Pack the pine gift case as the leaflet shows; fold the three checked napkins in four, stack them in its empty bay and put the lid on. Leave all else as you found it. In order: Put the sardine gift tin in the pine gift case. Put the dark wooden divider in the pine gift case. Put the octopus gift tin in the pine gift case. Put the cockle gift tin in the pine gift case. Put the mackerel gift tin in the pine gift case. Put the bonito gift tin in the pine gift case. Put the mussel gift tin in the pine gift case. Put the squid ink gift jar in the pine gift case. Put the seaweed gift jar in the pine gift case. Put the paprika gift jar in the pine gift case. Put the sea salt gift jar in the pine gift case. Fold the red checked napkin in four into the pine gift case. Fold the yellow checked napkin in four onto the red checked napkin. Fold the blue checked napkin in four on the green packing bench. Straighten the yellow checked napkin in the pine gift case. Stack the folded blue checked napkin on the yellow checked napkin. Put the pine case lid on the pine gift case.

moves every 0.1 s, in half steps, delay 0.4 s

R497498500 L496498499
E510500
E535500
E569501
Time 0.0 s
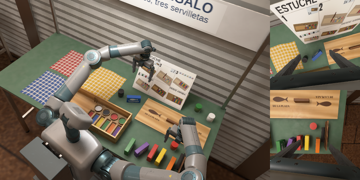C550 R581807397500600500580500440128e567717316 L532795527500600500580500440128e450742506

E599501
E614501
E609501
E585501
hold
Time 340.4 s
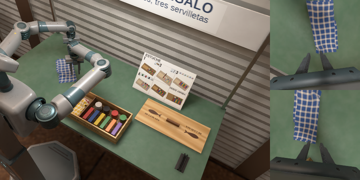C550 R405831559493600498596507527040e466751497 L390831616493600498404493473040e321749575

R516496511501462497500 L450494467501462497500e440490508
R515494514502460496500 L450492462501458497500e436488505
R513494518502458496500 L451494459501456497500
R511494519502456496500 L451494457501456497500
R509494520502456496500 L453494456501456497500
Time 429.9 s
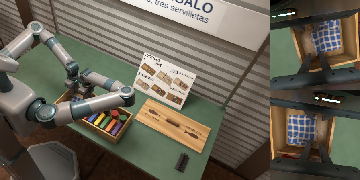C550 R437838497496600494554507584037e503754448 L412838512496600494446493416037e351736561

R496432498e497458495 L497432499
R497444499e495462499 L497444499
R497458499 L499458498
R497476499 L497476499
hold
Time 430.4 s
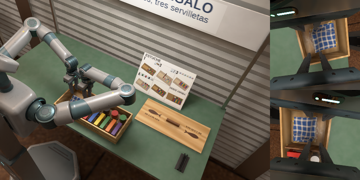C550 R437827497496600495554506584037e503748446 L412827512496600494446493416037e348729560

hold
hold
hold
B500494500
B500482500
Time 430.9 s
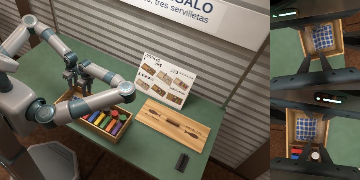C550 R437818497496600494554507584037e503742446 L412818512496600494446493416037e347724560

R501498497 B500469500
B500457500
B500448500
B500441500
B500437500
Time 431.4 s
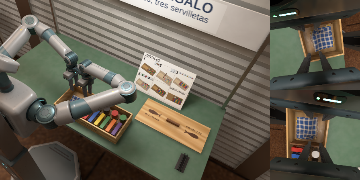C550 R440818496497600494554507584037e505742444 L414817510497600494446493416037e349724558

B500435500
B500437500
B500442500
B500449500
B500459500
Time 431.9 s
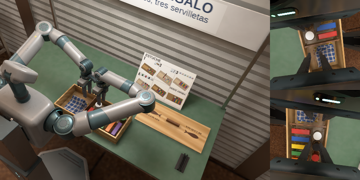C550 R466818481496600494554507584037e529742431 L441818495496600494446493416037e373724545

B500470500
B500483499
hold
hold
hold
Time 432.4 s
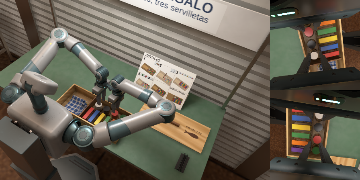C550 R490818467496600495554507584037e554742417 L464818482496600494446493416037e397724531

hold
hold
hold
hold
hold
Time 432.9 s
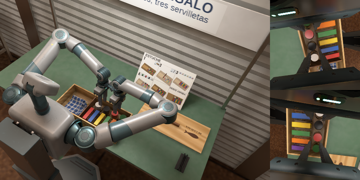C550 R491818466497600494554507584037e557742415 L466817481496600494446493416037e401724529

R504498500500500500513 L489498504
R520498498 L481496507
R539498495502500499500 L466494513498498501500
R557496494 L453492519
R578496494502498499500 L436490529497498502500
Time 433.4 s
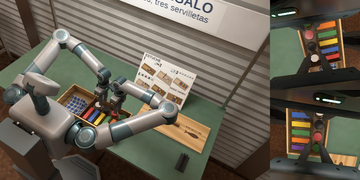C550 R492818466496600494554507584039e558742414 L466818481496600494446493416037e401724529

R596494494502498499500 L421488535497498502500
R610496493502496496500 L408488541495498503500e406498534
R618494491 L403486544495496503500e397496533
R619496490502498496500 L399486546495496503500e390496530
R620494492502498496500 L397486547495496503500
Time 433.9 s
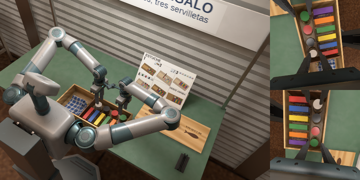C550 R502818465496600495553506584050e560743407 L458816484496600493447492416037e395724532

R620496492502498496500e507508440 L396486548494496506500
R621494493502498496500e504508449 L395486546
R623494492502498496500e502504457 L396488545494498506500
R622494491504498495500e501506462 L396490545495498503500
R622494491504496495500e500504465 L396494545495498503500
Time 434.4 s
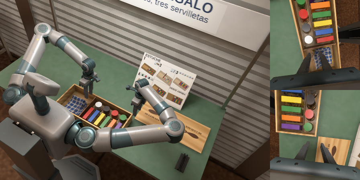C550 R525817464497600496552504585050e563746390 L441814492495599490449488415037e373723538

R620496492 L395498546
R617500494 L394504544499498503500
R614508496502498496500 L395510543
R607516497 L395514543e386526484
R601522498 L395516543e385528478
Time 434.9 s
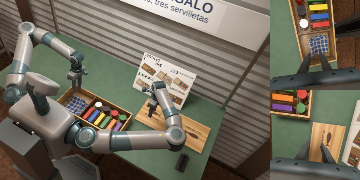C550 R553816463499600499550502587050e564747380 L418812503493599485451483415037e348725541

R596526501 L394516541e388528471
R592532502 L396516540
R581536503 L400516538
R566540501 L406514537
R542546501 L417512533
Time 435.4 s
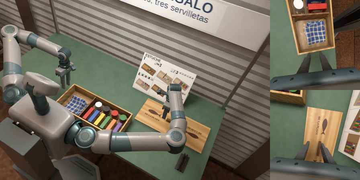C550 R576819463499600500549500587050e564749378 L396814512492599485452483414037e322730538

R523548500 L432510526
R507544500 L448508519
R503534501 L464506514
R500522500 L479502508
hold
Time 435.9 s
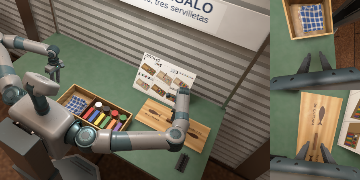C550 R590827463500600500549500587050e564753382 L377818519492598485452483414037e300738530

hold
hold
hold
hold
hold
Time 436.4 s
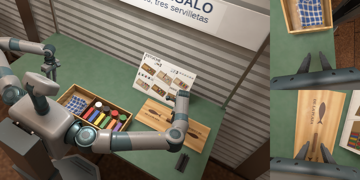C550 R591833463500600500549500587050e565755383 L372819522492598485452483414037e293741526

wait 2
R499504498500500500490
R499514498
R501526497e500504512
R501534497
R501534497
R499530498 L499500498
R499522498
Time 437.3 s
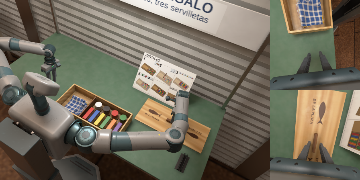C550 R591835463500600500549500587040e565756383 L372819522492599485452483414037e293741526

R499516498
R499514498 L499498498
R496512498
R497508499
hold
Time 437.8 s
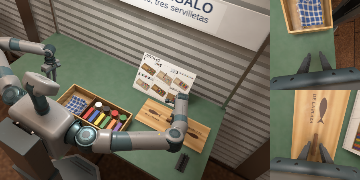C550 R591841463500600500549500587040e565757384 L372819522492598485452483414037e293741526

hold
R499498498
R499498498500500500460
hold
hold
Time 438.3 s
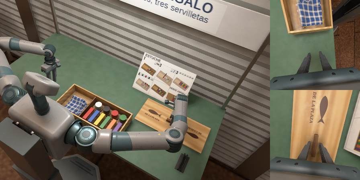C550 R591844463500600500549500587040e565759384 L372819522492598485452483414037e293741526

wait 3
R499492498
R499488498
R499480498
R497474499
R497468499
R497466499
